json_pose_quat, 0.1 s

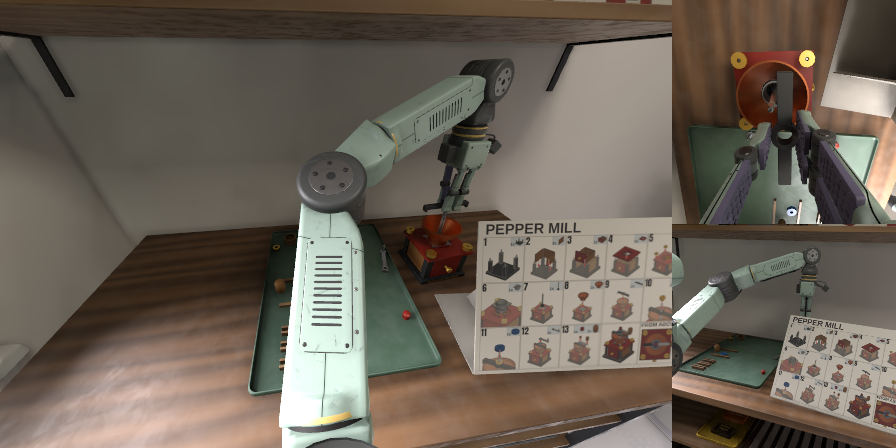R 745 -241 233, -1 -1 -100, -96 -26 1, 24. Base. Camera 245 5 496, 82 5 -57, 6 -100 0
{"arm": {"position": [0.745, -0.241, 0.233], "rotation": [0.007, 0.795, -0.607, -0.002], "gripper": 0.024}, "base": [0.000, 0.000, 0.000]}

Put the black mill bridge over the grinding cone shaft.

{"arm": {"position": [0.764, -0.254, 0.229], "rotation": [0.001, 0.801, -0.598, 0.003], "gripper": 0.018}}
